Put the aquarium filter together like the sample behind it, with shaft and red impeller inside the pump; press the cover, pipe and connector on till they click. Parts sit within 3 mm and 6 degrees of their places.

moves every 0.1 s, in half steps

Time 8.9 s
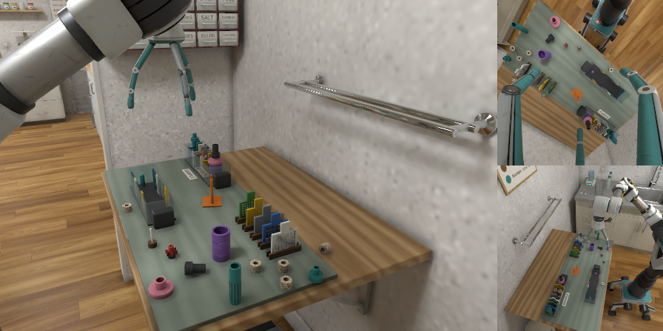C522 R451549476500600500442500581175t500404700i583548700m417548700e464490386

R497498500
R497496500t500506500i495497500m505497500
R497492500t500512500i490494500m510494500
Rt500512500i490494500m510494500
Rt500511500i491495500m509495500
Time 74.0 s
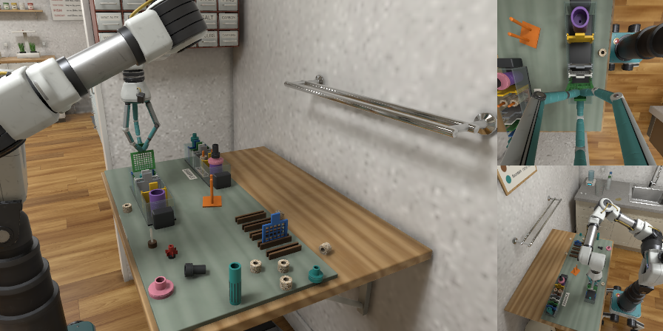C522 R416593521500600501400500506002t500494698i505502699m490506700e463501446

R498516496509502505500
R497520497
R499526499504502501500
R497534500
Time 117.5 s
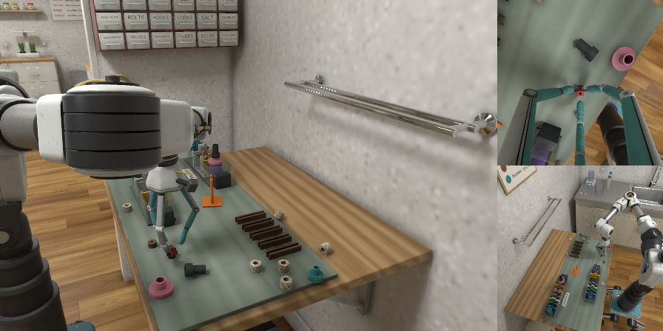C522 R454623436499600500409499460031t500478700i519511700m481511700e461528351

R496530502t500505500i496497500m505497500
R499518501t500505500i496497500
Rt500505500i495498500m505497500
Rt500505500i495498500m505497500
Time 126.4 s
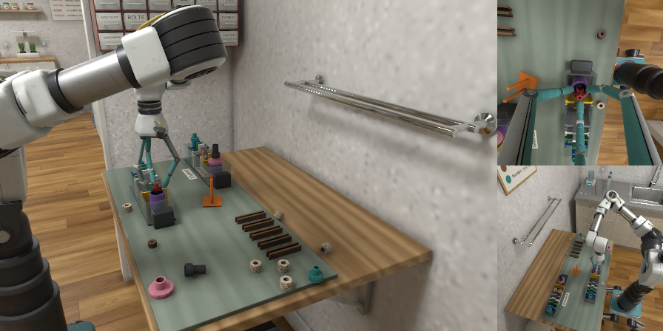C522 R435607483498600501400498497030t500479699i518510699m481511699e474508407

R497498500500460497500t500501500
R497498500499456499500i499500500e501504499
R497496503499454499500
R497496503499458499500
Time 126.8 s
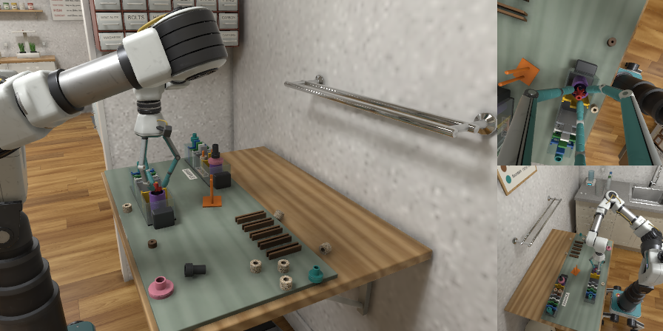C522 R435607483499600500404499473029t500479699i518510699m482510699e474509408

R496496502501462499500
R497498500501470499500
R497498500501476499500
hold
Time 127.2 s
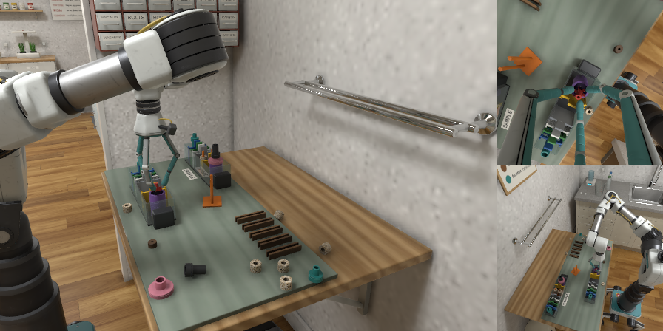C522 R435606483500600500409500459028t500479699i518510699m482510699e475509408

R499498501499492499500
hold
R497498500
hold
hold
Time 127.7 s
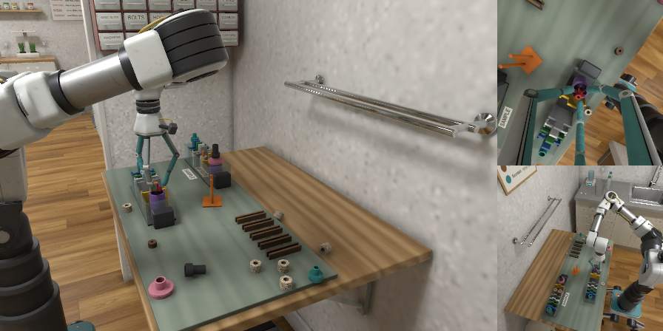C522 R435606483500600500411500455028t500479699i518510699m482510699e475510408

hold
R497500503t500502500i498499500m502499500
R496500504t500504499i496497499m505497499
R495500506t500502500i499499500m502499500
R492500509t500503499i497498499m504498499
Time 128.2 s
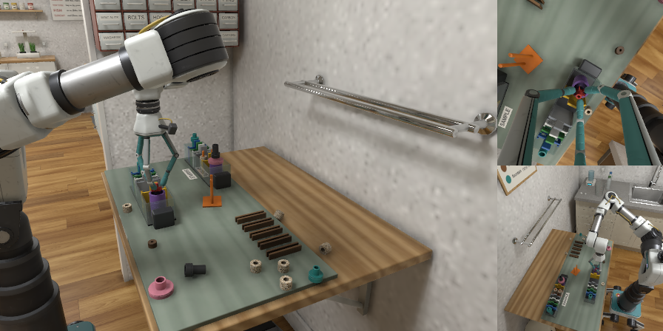C522 R435607484500600500411500455022t500482699i515509699m485509699e475510409

R492500509t500506498i492496497m508496497
Rt500504501i497498501m503498501
R496500504t500502501m501499501
Rt500496501i500500502m496502502
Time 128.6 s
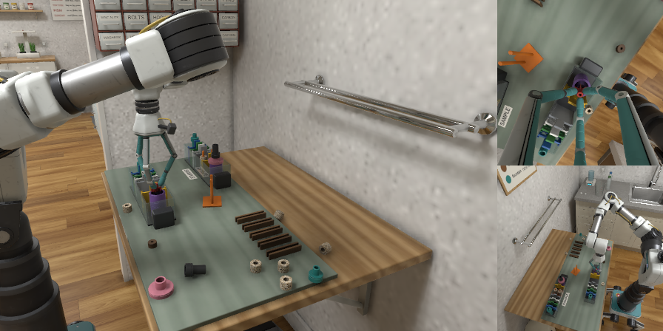C522 R434607485500600500411500455014t500487699i512507699m489506699e475510410

Rt500496500i496498500
hold
R499500499i496498500
R501500496i496498500
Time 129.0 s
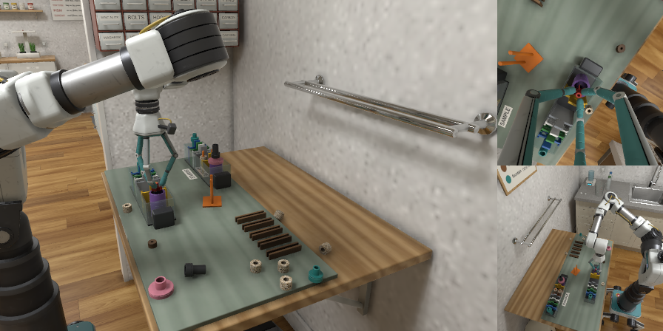C522 R434607485500600500411500455015t500483699i508504699m486508700e475510410

R501506493i500500501
R502512491t500504499i496498498m506497498
R501522493t500508497i492495496m511494496
R500530497t500511497i489493495m514492495
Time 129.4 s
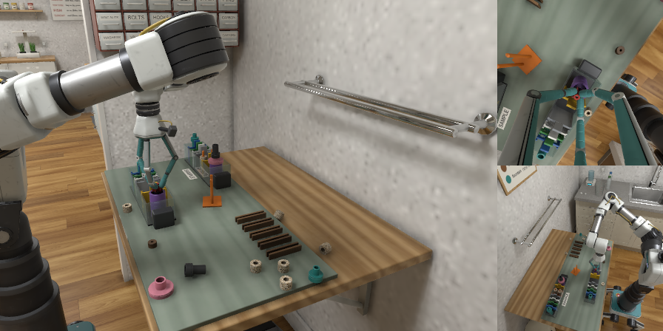C522 R435608483500600500410500455005t500487698i502501696m491506698e475510409

R500534500
R500538503t500507498
R500540503
R502540504m509494497
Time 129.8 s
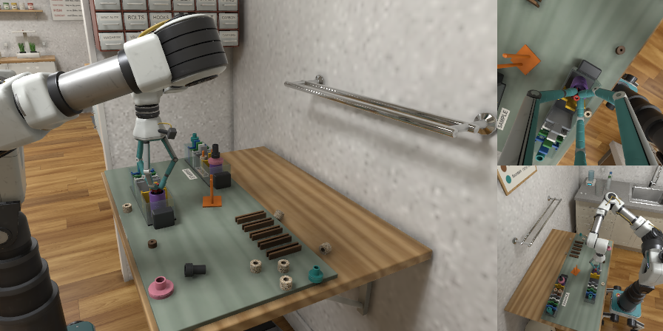C522 R435609483500600501410501456004t500487698i502500692m491505697e475512409

hold
R502538504
hold
hold
R502518504t500504499i496498502m505497499
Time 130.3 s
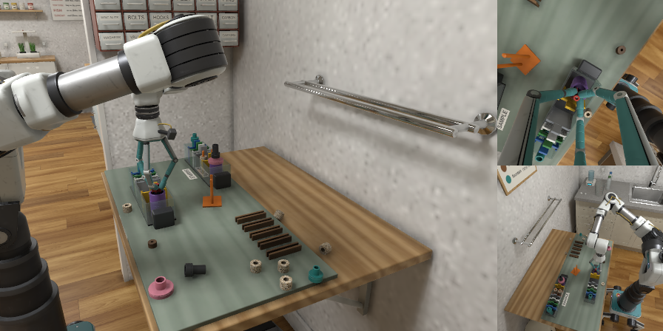C522 R435610483501600501410501456005t500487698i503500691m491505697e476512409

R502502504t500501500i499500501m501500500
R502496504t500501500
R499494501t500501500m501499500
Rt500501500
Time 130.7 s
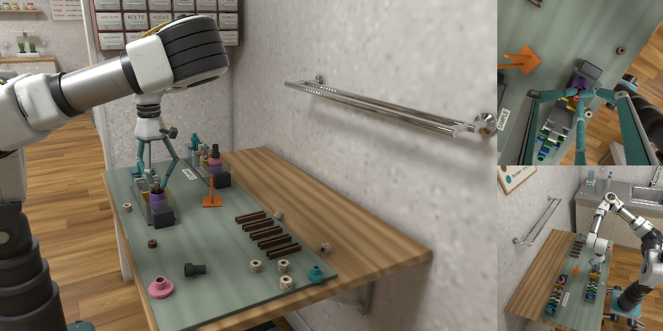C522 R435609483500600500410500455007t500486698i504501693m490507697e475512409

R494496500t500501500
Ri498498499e498494496
Rt500501499i497498499m502498499
hold
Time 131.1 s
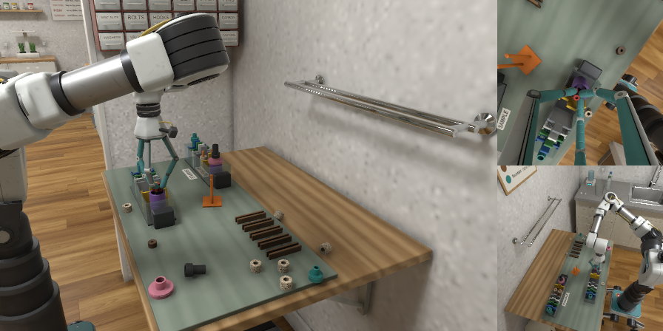C522 R435609483500600500410500455007t500486698i504501693m490506697e475511409

Rt500502499i497498499m502498499
Ri497498498m503498499
Rt500501499i498498498m501499499
Rt500496499i502501499m498501499
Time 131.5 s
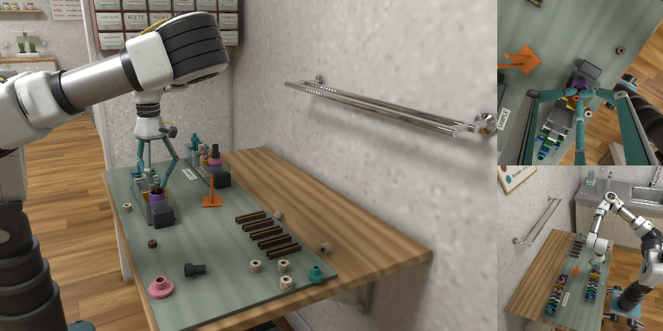C522 R435609483500600500411500455007t500485698i503500692m490506697e475510409

Rm497501499
Rt500496500i503502500m497502500
Rt500499501
Rt500498502i507505504m496503502
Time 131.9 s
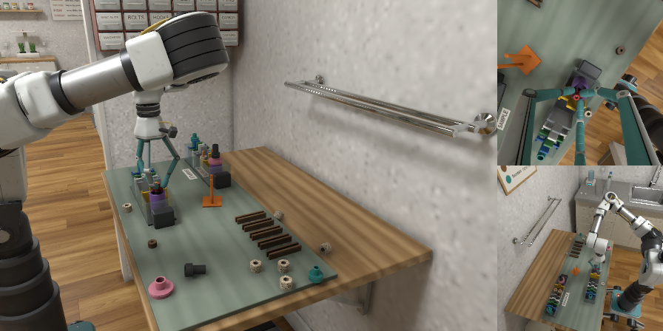C522 R435609483500600500411500455014t500481697i506502692m487507696e475510409

Rt500498502i509507506m495503503
Rt500498501i509506505
Ri508505504m497501501
Ri503502501m499500500
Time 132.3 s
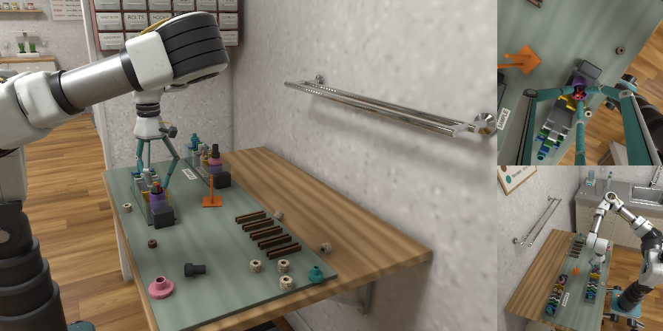C522 R435609483500600500411500455027t500479699i516509698m482511699e475510409

hold
Ri499499500
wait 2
R497500503t500503500i499500501m502499500
R496502504t500503499i497499500m504498499
R495506509t500507498i493496498m509495497
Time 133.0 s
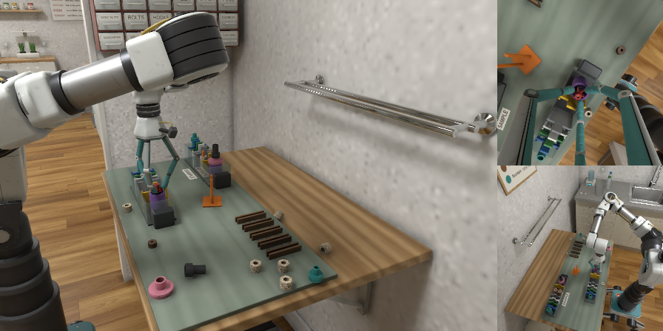C522 R435609484500600500411500455025t500480699i515508699m483510699e475510409

R492508512
R492508512t500506499i494497498
Rt500505499i496498499m505495499
R497502506t500506499i495496499m504496500
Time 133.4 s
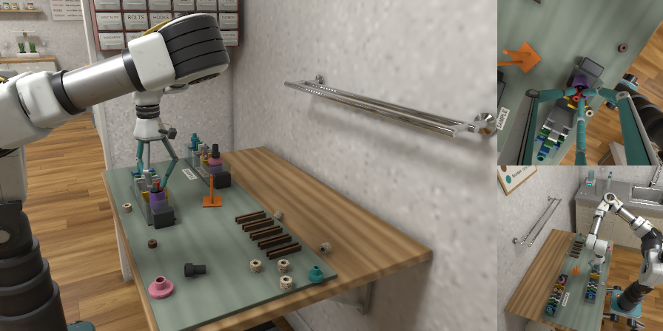C522 R434610485500600500411500455011t500485698i508506697m492507696e475511411

Rt500507498i494495498m505495499
Rt500509498i494495498m506494498
Rt500509498m507493497
R497502500t500509498m507492497
R500502497
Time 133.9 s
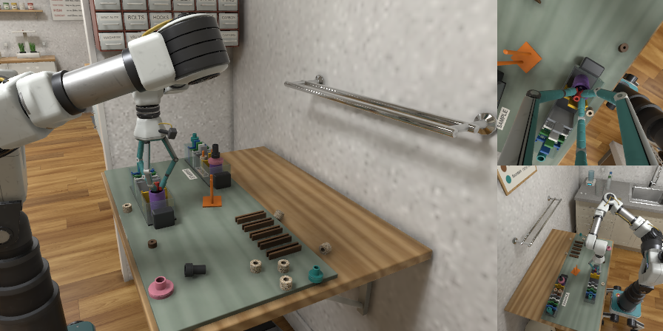C522 R434610485500600500411500455007t500486698i505505696m493507697e475511412

R501506493
R504512490
R502520491t500509498i497495499m506491497
R501526496
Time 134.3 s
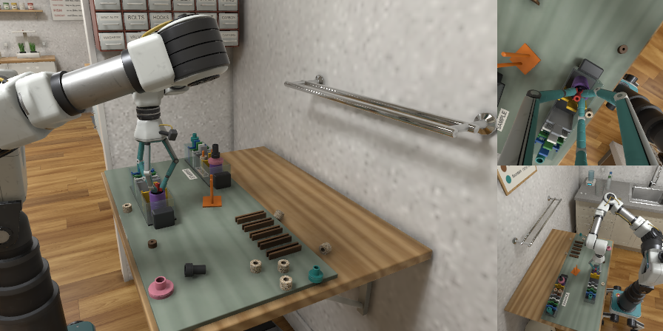C522 R435611484500600500410500455007t500486698i505505696m494507696e475512410

R500528500
R500528500i495495498m506494499
hold
hold
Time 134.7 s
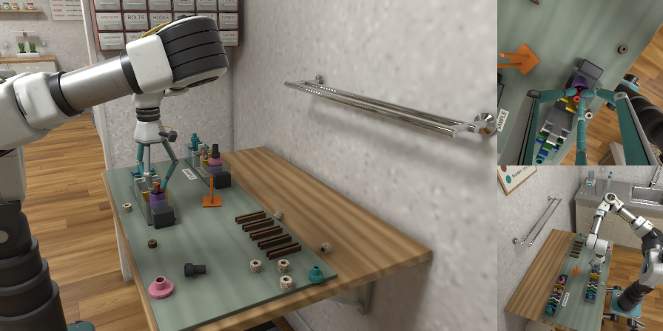C522 R435611484500600501410501456006t500486698i505504696m494506694e476512410

hold
R500512500t500504499i497498499m503497500
R500500500t500499500i500500501m500500501
R500496500i501500500
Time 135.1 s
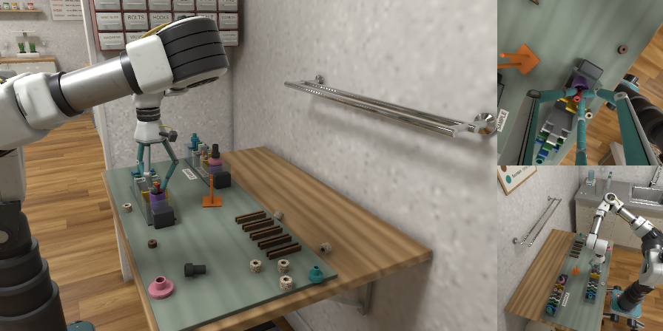C522 R435611484500600500410500456007t500486698i505505696m494507695e476512410

R499494501i500499500
R497494500500498500500t500501500i500499500m500499500
Rt500501500
Rm501499499
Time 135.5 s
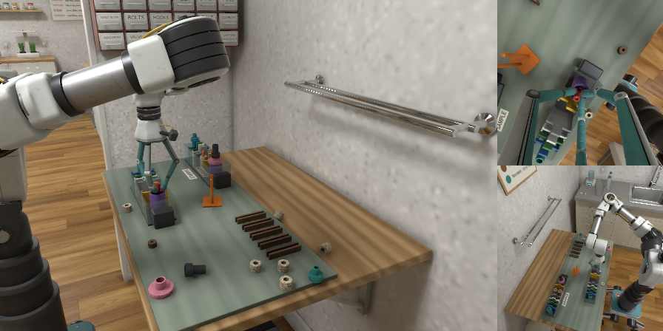C522 R435611484500600500411500455008t500485698i505505696m493507695e476512409

R497498500
hold
Rt500502499m502498499
hold
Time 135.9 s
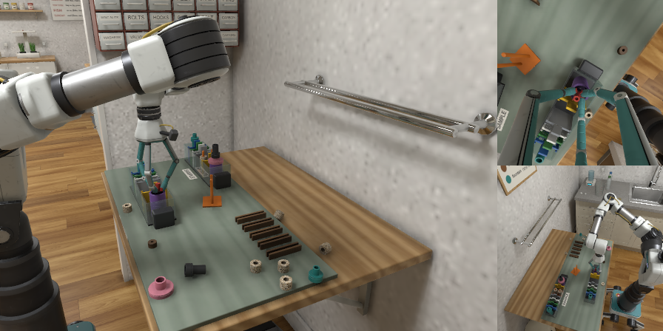C522 R435610484500600500411500455008t500485698i505505696m493507695e476512409

Rt500503499
Ri500499499
R497500500
hold
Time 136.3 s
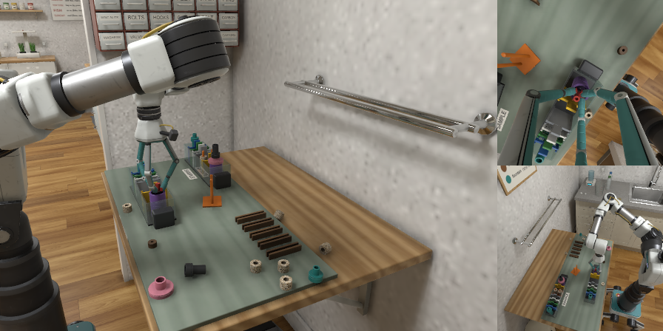C522 R435611484500600500411500455008t500485698i505505696m493507695e476512409

Rm503497499
Rt500503500
hold
Rt500504499i499499500
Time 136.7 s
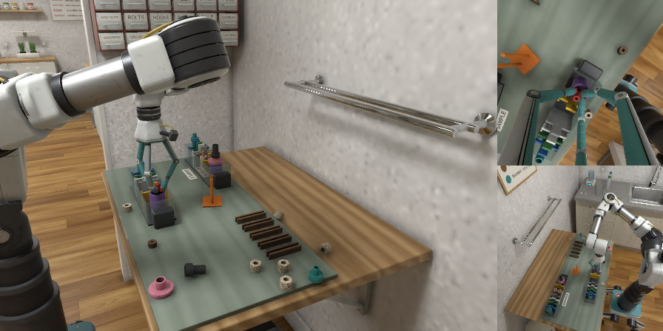C522 R435611483500600500411500455008t500485699i505505696m494507695e476512409

Rt500502499i501500500m502498499
R497496500t500495499i509505501m494501500
Rt500492500i515507502m488503502
Rt500490501i517508503m484505504
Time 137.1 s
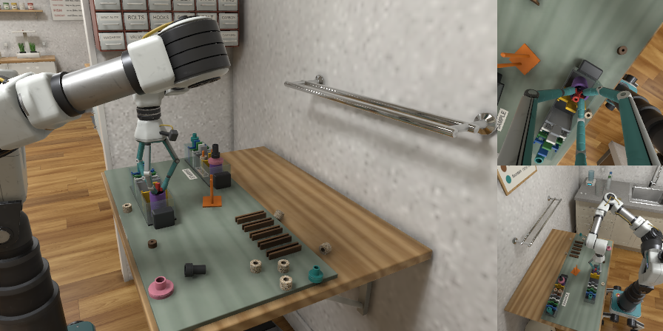C522 R435610483500600500411500455020t500481698i513509697m489508695e476512409

Ri508504502m486505504
R499498501t500498501m494503503
Ri499499501m501500501
hold
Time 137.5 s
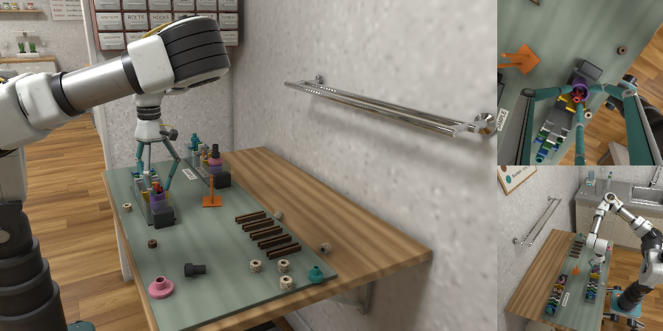C522 R435610483500600500411500455038t500475699i521513699m476513700e476512409

hold
hold
R497496503
R496492504
R496482507
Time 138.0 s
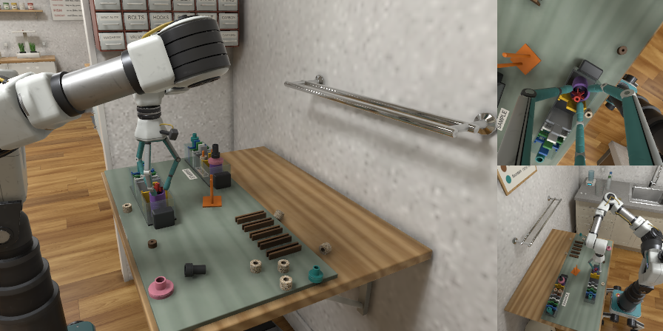C522 R435610484500600500411500455036t500476699i521512700m479512700e476512409

R498474509
R499466510
R498466509t500503500i497499500m503499500
R497472506t500508500i493496500m507496500
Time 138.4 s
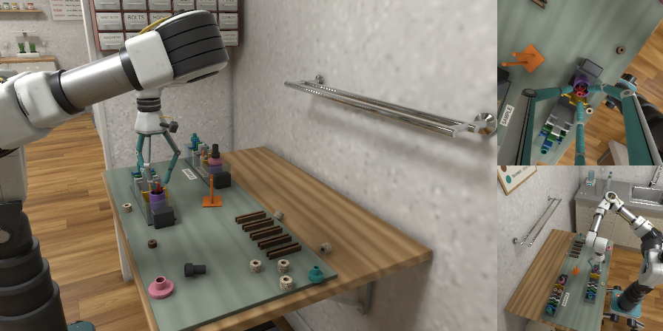C522 R435605485500600500411500455032t500477699i519511700m481511699e475510409

R497482503t500512500i489494500m510494500
Rt500504500i498499500m502499500
R499496501t500513496i484490494m517491494
Rt500502500i498499500m502499500
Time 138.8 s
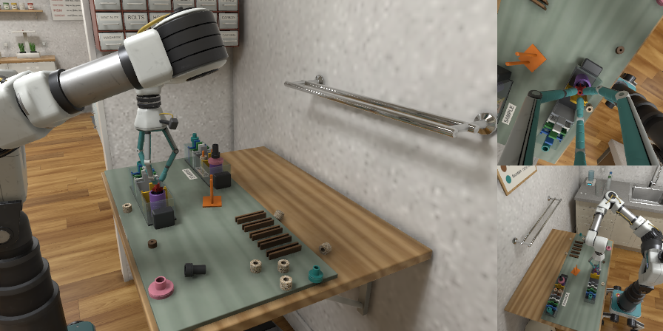C522 R435603485500600500411500455004t500491697i507504697m493504697e475509409

Rt500503501i498499501m502499501
Rt500510497i487493495m513492495
Rt500531485i462478478m538478478
Rt500498501i503502501m497501501
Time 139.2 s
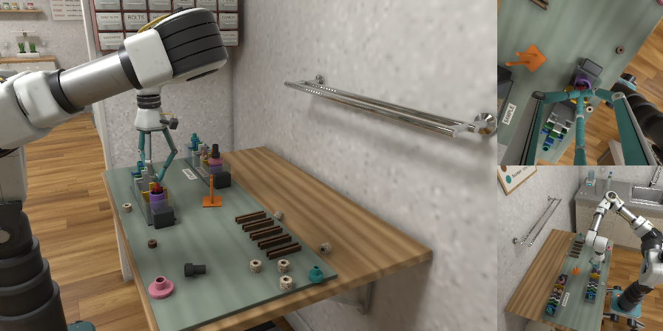C522 R435604485500600500411500455000t500495697i504502697m496502697e475509409

hold
Rt500494502m495503502
R496500502t500497501e497496500
R496504502
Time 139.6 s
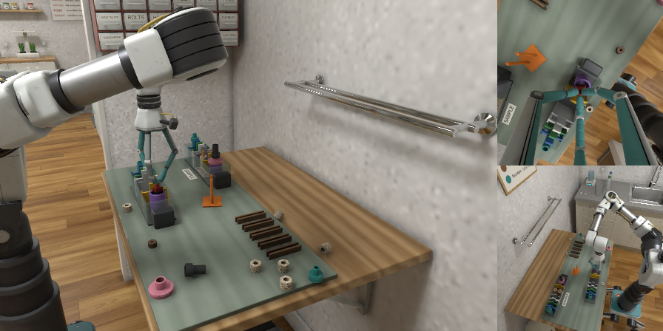C522 R435604485500600500411500455008t500489699i509505699m491505699e474509409

R496508502t500501500
R496510502t500501500
R499508501
R499506501
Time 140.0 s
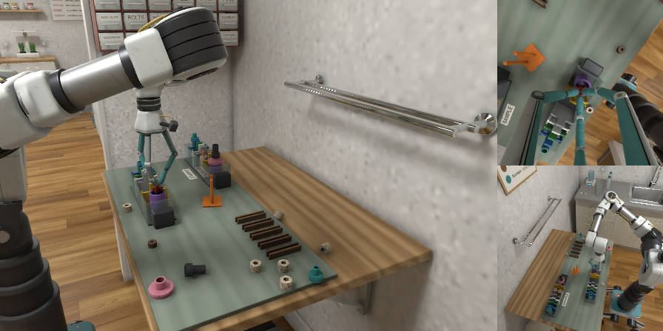C522 R435605485500600500411500455007t500490699i509505699m491505699e474509410

R499506501
R497498500
Ri499499500
Ri498498500m501500500
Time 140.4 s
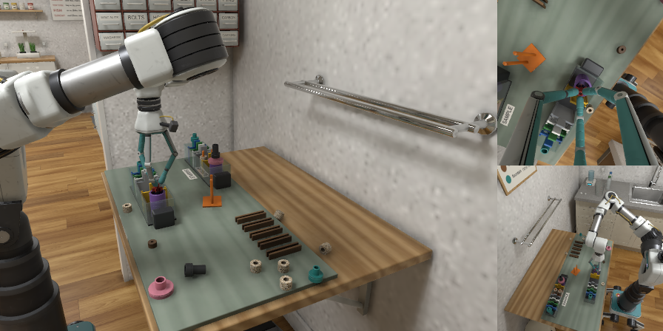C522 R435605485500600500411500455009t500490700i510506699m491505699e475509410

hold
Ri498498500
hold
Rm501499500
hold
R497500500i498498500
R497500497t500501500
R498502493
R497502492i497498499
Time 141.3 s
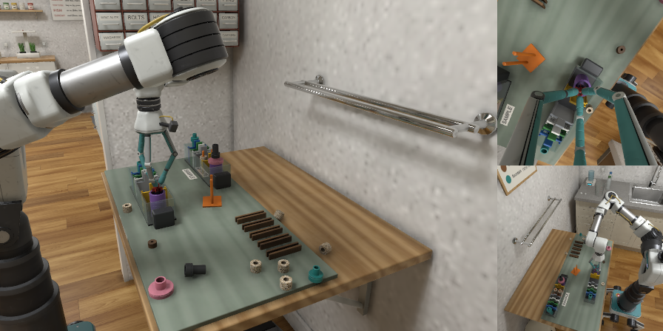C522 R435605485500600500411500455008t500489700i509505700m491505700e475509409

R497500492m502500500
R498500493t500502499
Ri498499499
hold
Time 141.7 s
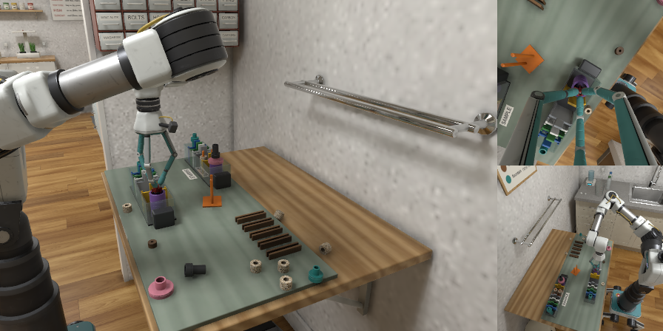C522 R435605484500600500411500455008t500490699i509505700m491505700e475509408

hold
Ri497498499
Ri497498498m503499500
hold
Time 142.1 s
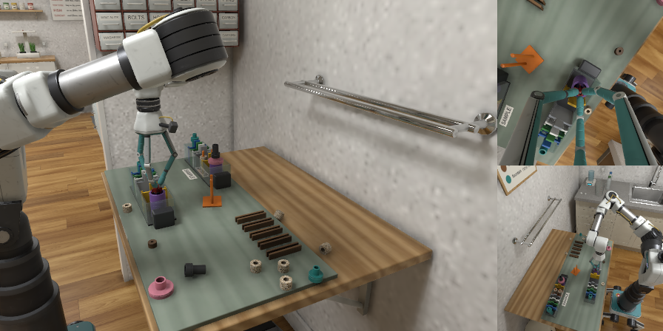C522 R435605483500600500411500455008t500490699i509505700m491505700e475509408

Rm503499499
hold
Rt500502500
R497502500
R497504500
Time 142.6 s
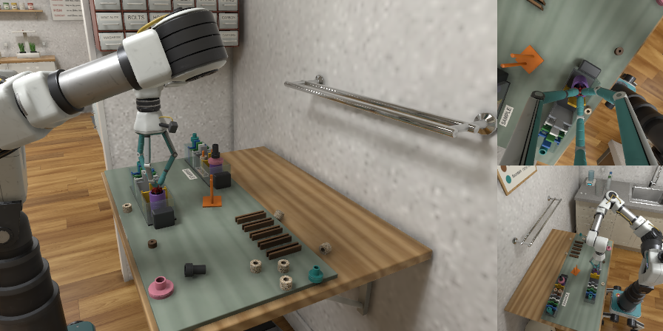C522 R435605483500600500411500455007t500490700i508505699m491505700e475509408

R497506500m502498499
R497510500i498499500
R497514500
R497518500
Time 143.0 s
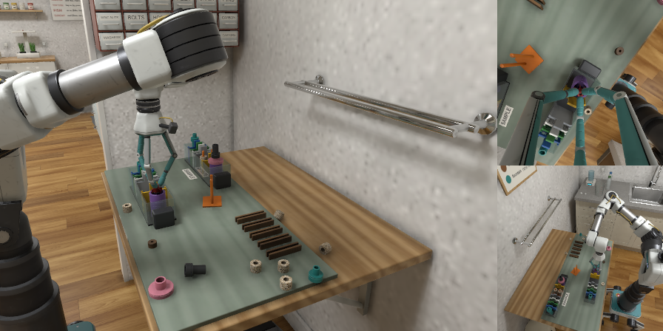C522 R435606483500600500411500455009t500490700i510505700m490506700e475510408

R497520500m504498499
R496514502i496499499
R496512502
R497512500m505498499
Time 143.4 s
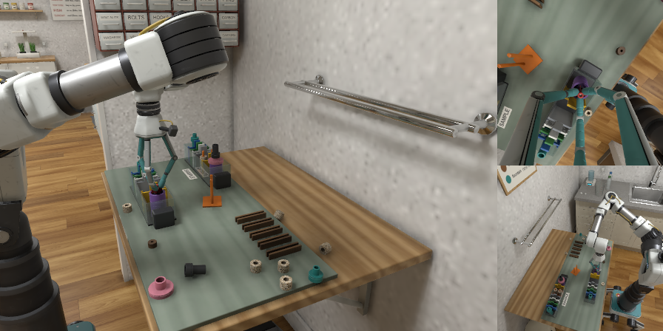C522 R435608484500600501411501455009t500490699i510505700m490506700e475510408

Ri495498499
hold
Rm506497499
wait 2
R496510499
R496514499m507497498
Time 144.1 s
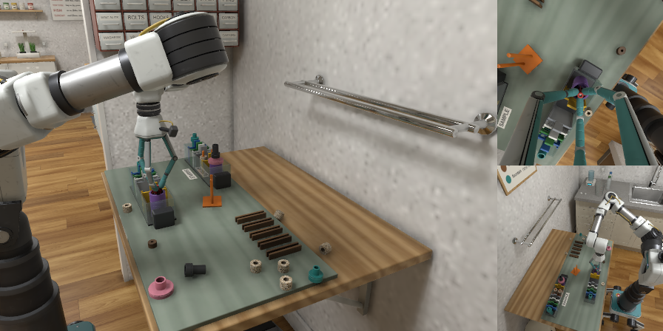C522 R435608484500600501411500455008t500490700i509505700m490505700e475511408

R496518499i495498498
R497522500
R497522500i494498498
R499522499i494498499m507497498
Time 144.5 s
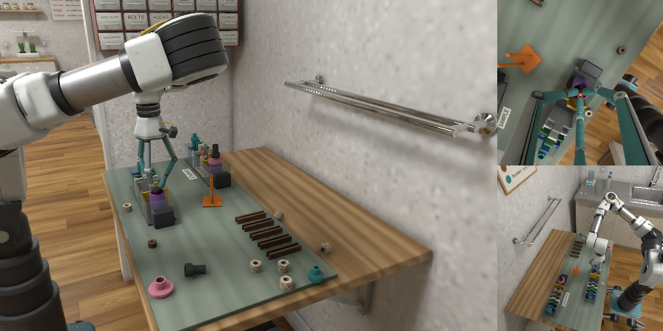C522 R435609484500600501411501455008t500490700i509505699m491505699e475511409

R499520499
hold
Rm508497498
hold
Ri494499500
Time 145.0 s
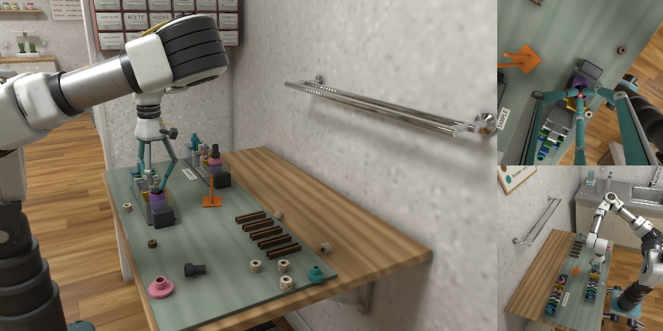C522 R435609484500600501411500455008t500490700i509505699m491505699e475512409

hold
hold
R497518500
R497522500
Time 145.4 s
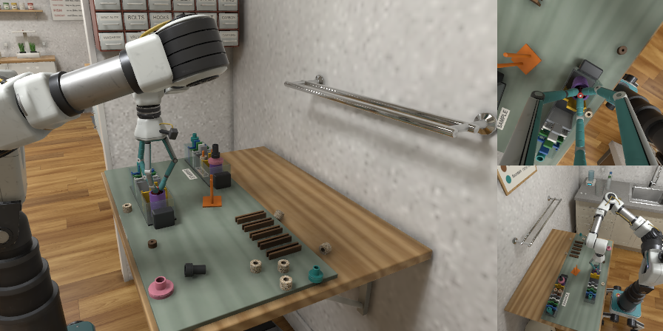C522 R435610484500600501411500455008t500490700i509505699m491505699e475512409

R497528500i493499499m509497498
R499530499
R499528499t500503499
R499526499i493499500
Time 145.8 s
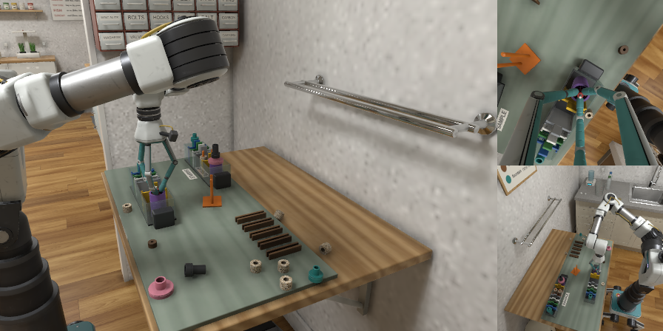C522 R435611484500600501411501455008t500490699i509505699m491505699e476512409

hold
Rt500503500
Rt500506498i491496497m510495497
Rt500512495i483491493m517491493
Rt500519492i476487489m524487489
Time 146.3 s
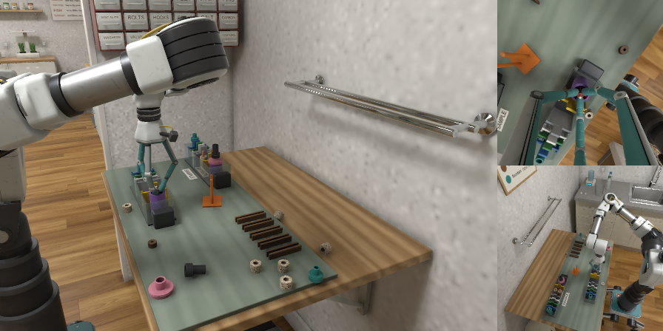C522 R435611484500600501411500455007t500490698i509505698m491505698e476513409

Rt500525489i468482484m531482484
Rt500536482i455474472m545474472
R499518499t500546474i444468459m556468459
R497508497t500546473i443468457m557468457
R496498499t500529486i463479479m538479479
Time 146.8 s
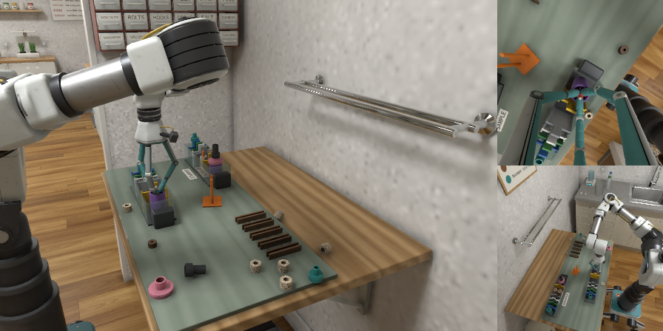C522 R435611484500600501411500455004t500492697i507503697m490504698e476513409

R497492500t500504499i494497498m508496498
R497490500t500498500i502501500m501500500
R497490500t500497501i502501500m500500499
R497490500t500498500i502501500m499500499
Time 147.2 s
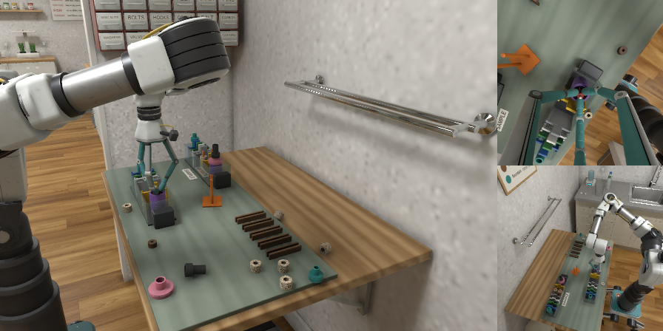C522 R435610483500600500411500455010t500490698i510505698m489506699e476512409

Rt500498500m499500499
Rt500492500i506504500m494503500
Rt500491501i507505501m494504501
hold
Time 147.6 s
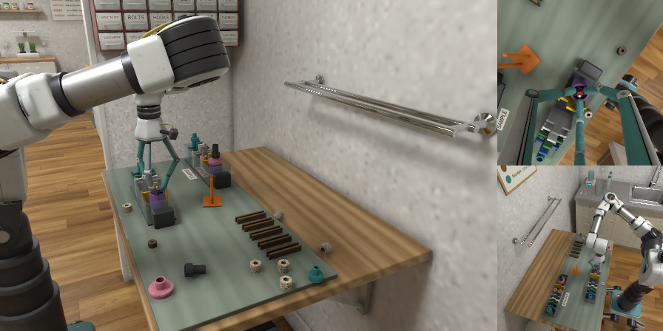C522 R435610483500600500411500455022t500482698i515508698m484508698e476512409

Rt500497501i503502501
Rt500499501m499501501
Rt500499501
Ri501501500
R496496502
R497488500
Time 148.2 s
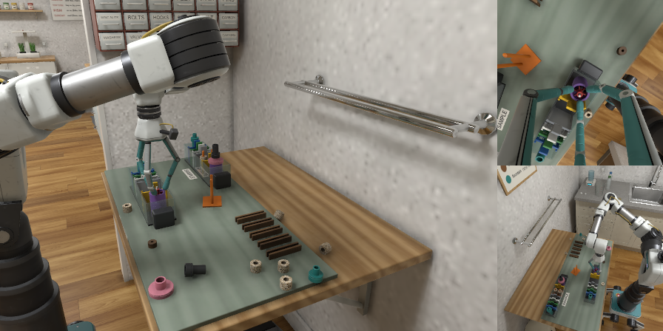C522 R435610483500600500411500455030t500479700i518511699m482510700e476512409

R497468500
R504452496t500497500i503501500m497502500e490476478
R519446482t500495500i504502500m495503500
R539454466
